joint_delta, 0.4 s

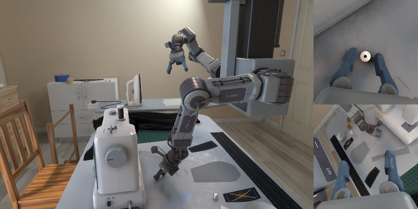R joints 145 72 83 127 65 -51 111, 282 -175 1203, 12 64 -76, 91 -38 -18, 72. L joints 93 0 24 94 -1 25 130, 394 32 769, 40 -39 -83, -71 -71 -1, 33. Torso joints 588. Camera 482 853 1311, -9 -96 -26, -100 10 -2

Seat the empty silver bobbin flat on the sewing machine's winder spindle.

L499500498497496496495467
